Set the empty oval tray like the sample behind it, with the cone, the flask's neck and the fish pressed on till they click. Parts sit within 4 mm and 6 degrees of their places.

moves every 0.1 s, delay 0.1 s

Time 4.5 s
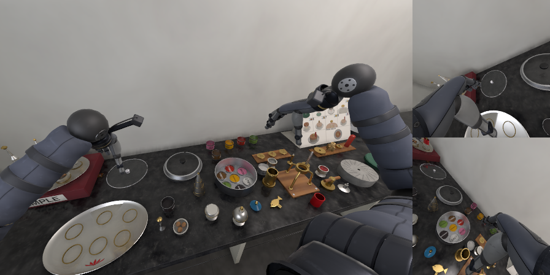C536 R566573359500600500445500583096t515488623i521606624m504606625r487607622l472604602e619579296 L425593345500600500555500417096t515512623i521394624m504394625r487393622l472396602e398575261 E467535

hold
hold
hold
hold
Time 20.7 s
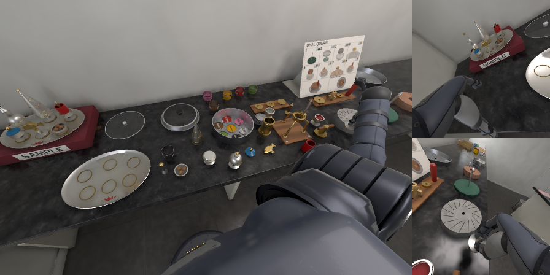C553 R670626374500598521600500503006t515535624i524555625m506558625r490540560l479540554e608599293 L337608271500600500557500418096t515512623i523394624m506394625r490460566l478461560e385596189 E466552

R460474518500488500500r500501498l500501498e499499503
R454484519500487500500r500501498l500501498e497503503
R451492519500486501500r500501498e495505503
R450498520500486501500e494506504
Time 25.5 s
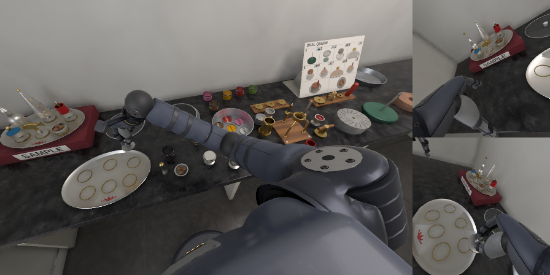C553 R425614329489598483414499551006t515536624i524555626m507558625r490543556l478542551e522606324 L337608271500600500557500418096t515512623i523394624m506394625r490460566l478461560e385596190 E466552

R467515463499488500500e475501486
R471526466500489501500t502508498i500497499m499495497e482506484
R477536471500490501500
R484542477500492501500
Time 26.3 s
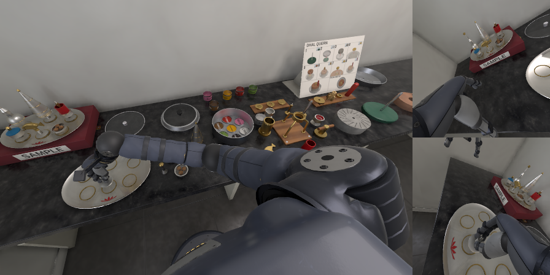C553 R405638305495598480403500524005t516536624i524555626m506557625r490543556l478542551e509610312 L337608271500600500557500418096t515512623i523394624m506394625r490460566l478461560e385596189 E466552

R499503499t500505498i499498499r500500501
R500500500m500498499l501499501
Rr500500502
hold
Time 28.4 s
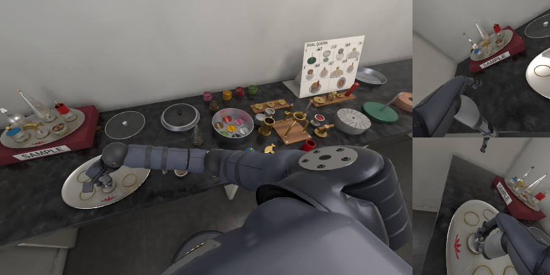C553 R405644303493599485403496523007t516535624i524556626m506558625r490543558l479541552e511612311 L337608271500600500557500418096t515512623i523394624m506394625r490460566l478461560e385596189 E466552

Rt500496500i500504500m500504500
Rt500492500i500510500m500508500r500500502l500499502
Rt500485500i500517500m500515500r500500503l500498503
Rt500478500i500523500m500522500r500498505l500499505
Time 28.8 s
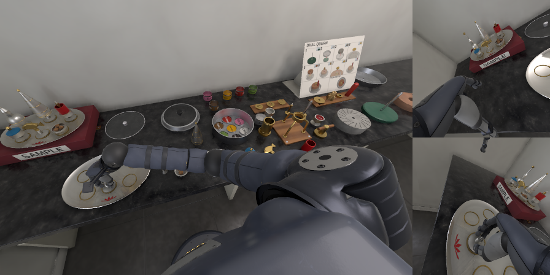C553 R405644303493599485403496523021t515528624i524564626m506565625r490542559l479540553e511612311 L337608271500600500557500418096t515512623i523394624m506394625r490460566l478461560e385596189 E466552

Rt500482500i499519500m500518500r500498504
Rr500498503l500500503
Rr500500502
Rr500500502l500500502
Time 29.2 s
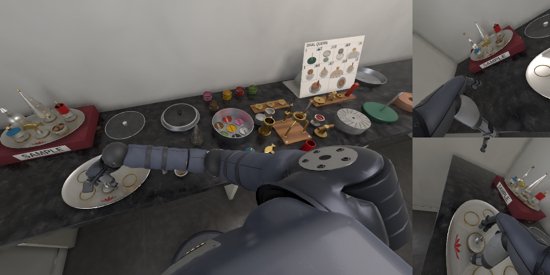C553 R405644303493599485403496523062t515509624i523586626m506586625r490540564l478539558e511612311 L337608271500600500557500418096t515512623i523394624m506394625r490460566l478461560e385596189 E466552

hold
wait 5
R501494500
R502485501500501500500
R508476506501506500500
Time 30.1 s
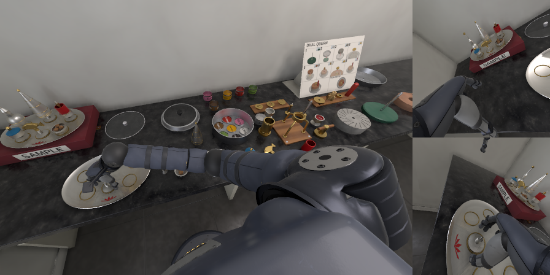C553 R405643303493599485403496523064t515508624i523587626m506586625r490540566l478539560e511612311 L337608271500600500557500418096t515512623i523394624m506394625r490460566l478461560e385596189 E466552

R517471513501512500500
R524468518500516499500
R527467520500517499500
R528467520501518499500
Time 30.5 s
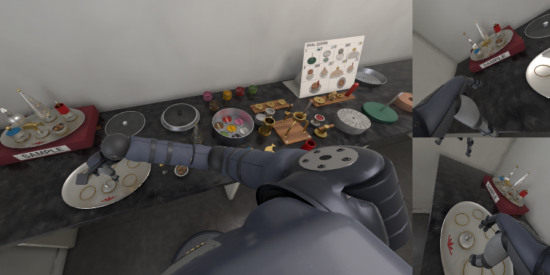C553 R411631308491599487408496538064t515508624i523587626m506586625r490540566l478539560e514612314 L337608271500600500557500418096t515512623i523394624m506394625r490460566l478461560e385596189 E466552

R528467520501519498500e508493513
R529468521500519498500e510483524
R531470522500518498500e514475532
R535473524500518498500e516480526
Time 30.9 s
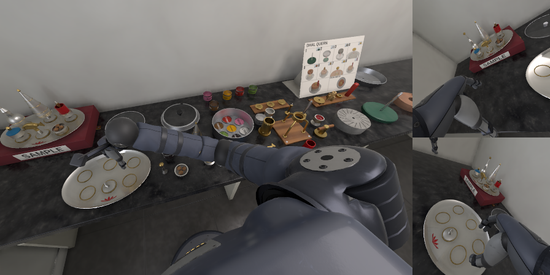C552 R423617318489599490422497562064t515508624i523587626m506586625r490540566l478539560e518608320 L337608271500600500557500418096t515512623i523394624m506394625r490460566l478461560e385596190 E466552

R539477525501518498500e517489516
R542484525501517498500e521496511
R545491525500516498500e527499509
R547496525500515498500
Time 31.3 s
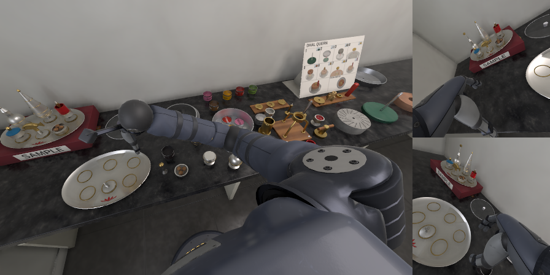C553 R442607330488599495443498582064t515508624i523587626m506586625r490540566l478539560e530603330 L337608271500600500557500418096t515512623i523394624m506394625r490460566l478461560e385596189 E466552

R548499524500514498500
R549501522500512498500
R550501520500511498500
R550500518500510498500
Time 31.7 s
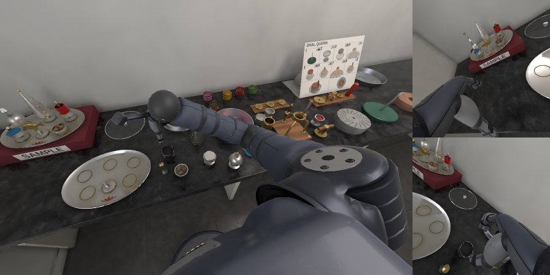C553 R460606339489599497458499591064t515508624i523587626m506586625r490540566l478539560e541604331 L337608271500600500557500418096t515512623i523394624m506394625r490460566l478461560e385596189 E466552

R550500517500509498500e544495500
R551500516500508498500e547494496
R552500514500506498500e548496490
R552500511500503498500e551493487
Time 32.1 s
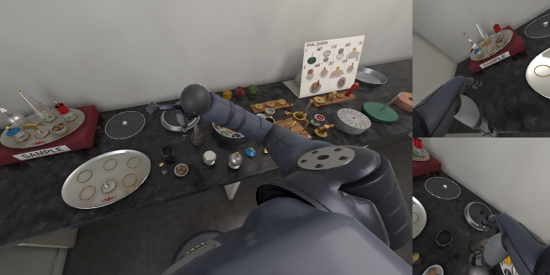C553 R482606347491600498471499596064t515508624i523587626m506586625r490540566l478539560e561602330 L337608271500600500557500418096t515512623i523394624m506394625r490460566l478461560e385596189 E466552

R553500510
R553500508500499498500
R553500506500498498500
R550500504500497498500e561470469
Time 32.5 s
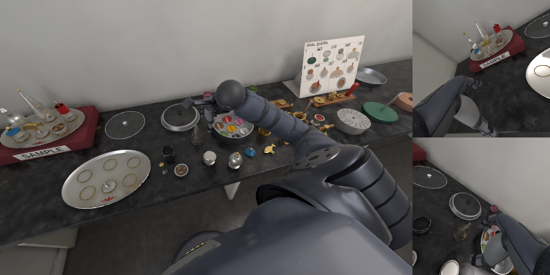C553 R504606351493600498473500596064t515508624i523587626m506586625r490540566l478539560e586597323 L337608271500600500557500418096t515512623i523394624m506394625r490460566l478461560e385596189 E466552

R545499502501495499500e545485462
R542500501501495499500e528507457
R545502501500494498500e519519451
R550503500500493498500
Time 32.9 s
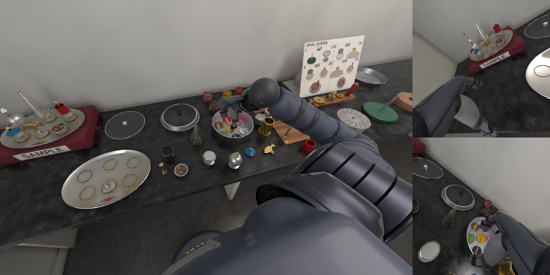C553 R524606353495600499467499594064t515508624i523587626m506586625r490540566l478539560e605591308 L337608271500600500557500418096t515512623i523394624m506394625r490460566l478461560e385596189 E466552

R553509498501492498500
R552517496501492498500
R548524496501491498500
R544530495501491498500
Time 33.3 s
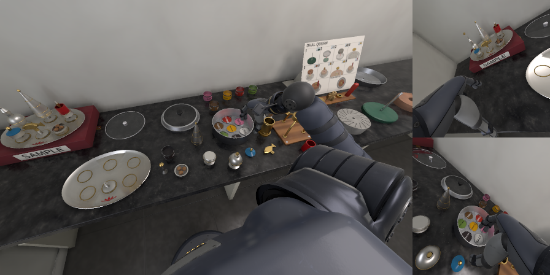C552 R548612352497600499455500589064t515508624i523587626m506586625r490540566l478539560e610602277 L337608271500600500557500418096t515512623i523394624m506394625r490460566l478461560e385596189 E466552

R540534495501491498500
R538537494500490499500
R535538494500491499500
R531536494501492499500
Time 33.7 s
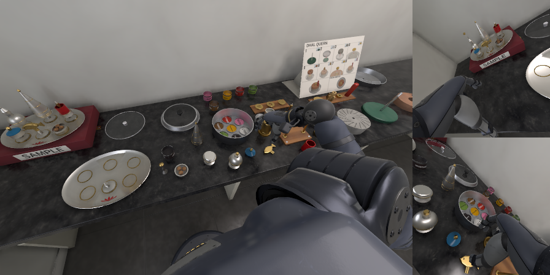C553 R566627349498600499443500582064t515508624i523587626m506586625r490540566l478539560e609604260 L337609271500600500557500418096t515512623i523394624m506394625r490460566l478461560e385596189 E466552

R523527496501493499500
R515517498
R507509499500498499500
R503504499
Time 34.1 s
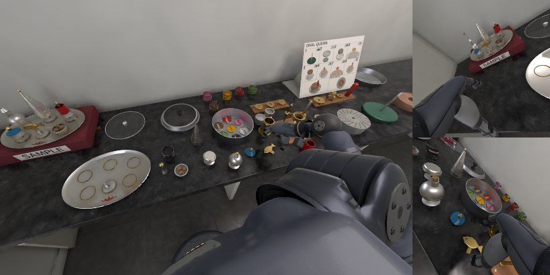C553 R575637348499600500436500577064t515508624i523587626m506586625r490540566l478539560e608604255 L337609271500600500557500418096t515512623i523394624m506394625r490460566l478461560e385596189 E466552

hold
hold
hold
R500506500
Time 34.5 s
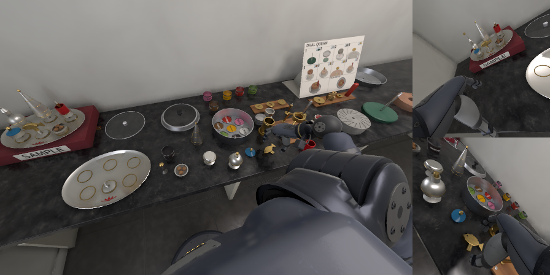C553 R575638348500600500436500577064t515508624i523587626m506586625r490540566l478539560e608604255 L337609271500600500557500418096t515512623i523394624m506394625r490460566l478461560e385596189 E466552

R501513500500499500500
R501519500
R500520500
R500517500
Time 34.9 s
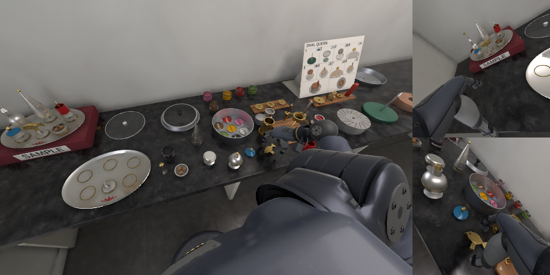C553 R576645348500600500435500576064t515508624i523587626m506586625r490540566l478539560e607606254 L337609271500600500557500418096t515512623i523394624m506394625r490460566l478461560e385596189 E466552

R499511499
R500505500
R500502500
hold
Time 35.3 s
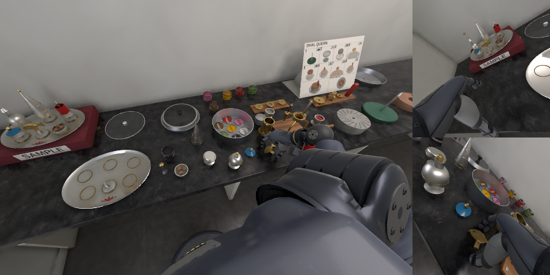C553 R576648348500600500435500576064t515508624i523587626m506586625r490540566l478539560e606606254 L337609271500600500557500418096t515512623i523394624m506394625r490460566l478461560e385596189 E466552

hold
Rt500505500i500497500m501496500
Ri500496500m501495500
Rt500505500m500495500
Rt499504500i500496500m500495500
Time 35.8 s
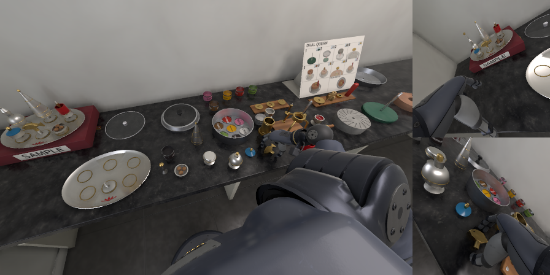C553 R576648348500600500435500576056t516512624i523583626m507582625r490540566l478539560e606606254 L337609271500600500557500418096t515512623i523394624m506394625r490460566l478461560e385596189 E466552

Rt499504500i500496500m500495500
Rt500504500i500496500m500495500
Rt500504500i500495500m500495500
Rt500504500i500495500m500495500
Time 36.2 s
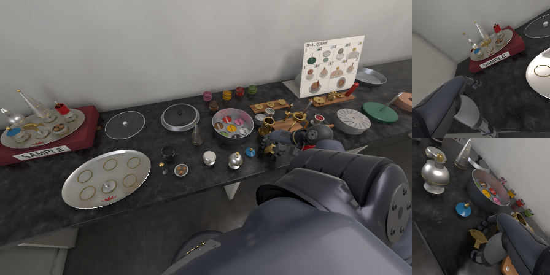C553 R576648348500600500435500576047t515516624i523579626m506577625r490540566l478539560e606606254 L337609271500600500557500418096t515512623i523394624m506394625r490460566l478461560e385596189 E466552

Rt500504500i500494500m500495500
Rt500504500i500494500m500495500
Rt500501500i500499500m500499500
Rt500505499i500498499m500499499l501500499
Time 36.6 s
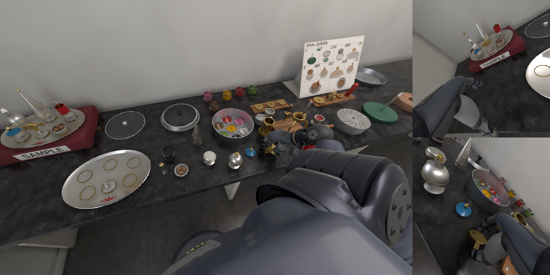C553 R576648348500600500435500576039t515519625i523574626m506572625r490540566l478539560e606606254 L337609271500600500557500418096t515512623i523394624m506394625r490460566l478461560e385596189 E466552

Rt501510499i500496499m500497499r500500497l501500497
Rt501512498i500494499m500495498
R500498500r500500497l501500497
R500489500t501511498i499493499m500493498r500500497l501500498
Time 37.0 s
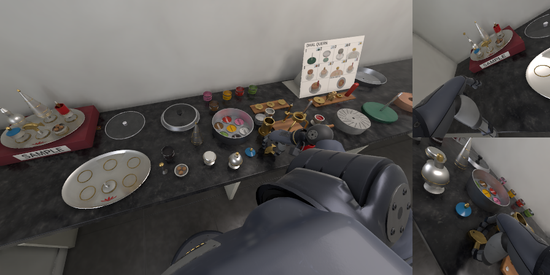C553 R576648348500600500435500576037t515521624i524573626m507572625r491540563l479539557e606606254 L337609271500600500557500418096t515512623i523394624m506394625r490460566l478461560e385596189 E466552

R500478500l500500498
R500465500500499500500r499500497l500500498
R499454500r499500497l500500498
R494450501500498500500
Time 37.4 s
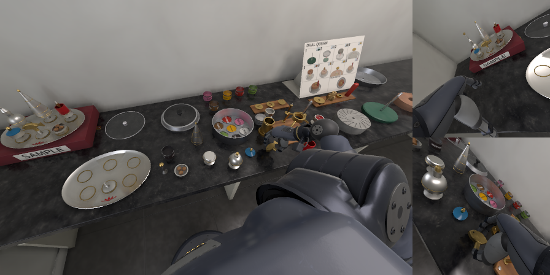C553 R575639348500600500435500576036t515521624i524573626m507571625r490540560l479539555e608604255 L337609271500600500557500418096t515512623i523394624m506394625r490460566l478461560e385596189 E466552

R486453502500497500500m499494499r500501498l500501498
R470469505500496500500
R455487508500495500500
R447497510499494500500r500501499l500501499
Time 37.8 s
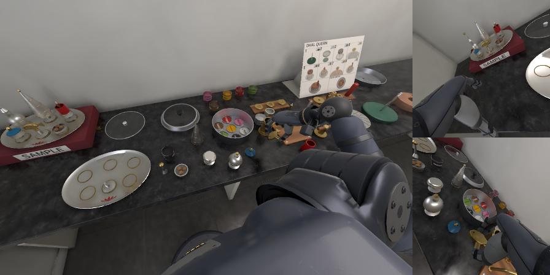C552 R566620349500600500431500572036t515521624i524573626m506571625r490541558l479540552e613599267 L337608271500600500557500418096t515512623i523394624m506394625r490460566l478461560e385596190 E466552

R446499510500493500500
R446500508500492500500
R446500505500491501500r500501499l500501499
R447500500500488501500
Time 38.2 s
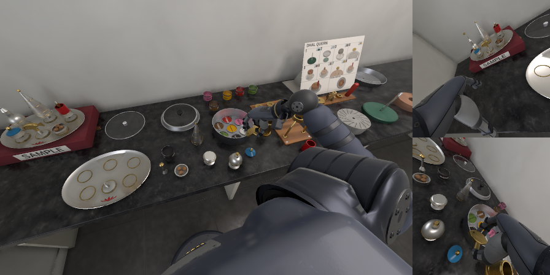C553 R546620352501600500425501566036t515521624i523573626m506571625r490541557l478541551e613597281 L337609271500600500557500418096t515512623i523394624m506394625r490460566l478461560e385596189 E466552

R448500496501484501500
R448500493501482501500
R449500491500481501500
R454499491500481501500e481491540
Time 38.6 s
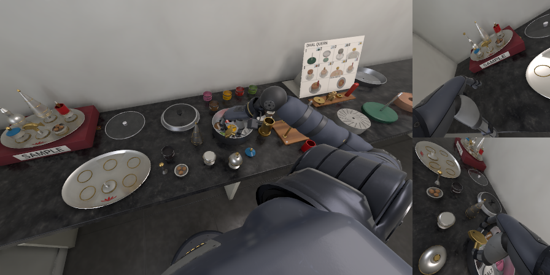C553 R523620351501600500412501548036t515521624i523573626m506571625r490542556l478542551e610590300 L337609271500600500557500418096t515512623i523394624m506394625r490460566l478461560e385596189 E466552

R459499491500481501500e476504532
R465500489500481501500
R472500487500481501500
R477499486500481501500
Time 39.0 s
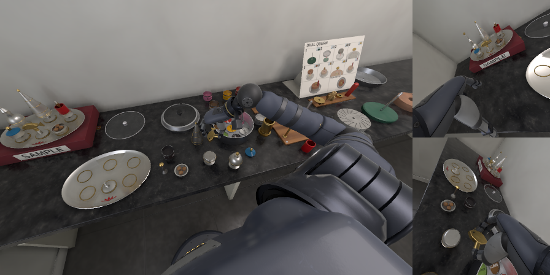C553 R506620346501600500402501522036t515521624i523573626m506571625r490542556l478542551e601589315 L337608271500600500557500418096t515512623i523394624m506394625r490460566l478461560e385596189 E466552

R478499486500481501500
R478500486499481501500
R478500486499481501500
R478500487500482500500
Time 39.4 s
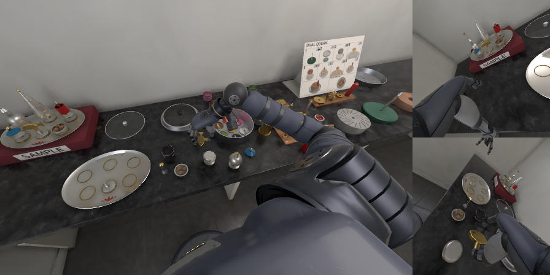C553 R496620340500600500400500493036t515521624i523573626m506571625r490542556l478542551e591595321 L337608271500600500557500418096t515512623i523394624m506394625r490460566l478461560e385596189 E466552

R478500486500482500500
R479499486500481501500
R479499486500481501500
R480500486500482500500
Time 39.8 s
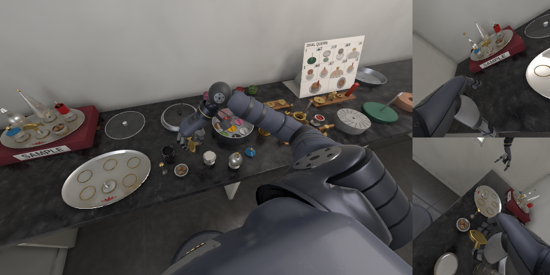C553 R486620334500600500407500462036t515521624i523573626m506571625r490542556l478542551e576600326 L337608271500600500557500418096t515512623i523394624m506394625r490460566l478461560e385596189 E466552

R482500485500482500500
R484500484500482500500
R486499483500481500500
R487499483500481500500
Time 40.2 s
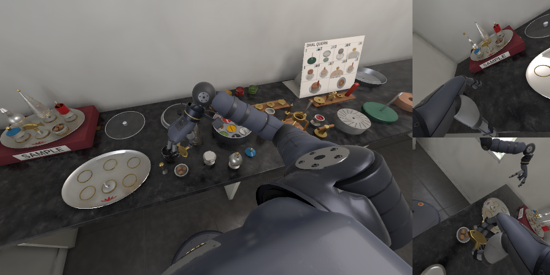C553 R479620328500600500419500441036t515521624i523573626m506571625r490542556l478542551e567601329 L337608271500600500557500418096t515512623i523394624m506394625r490460566l478461560e385596189 E466552

R487500483500482500500
R486500483499482500500
R486500483499482500500
R487499483500481500500
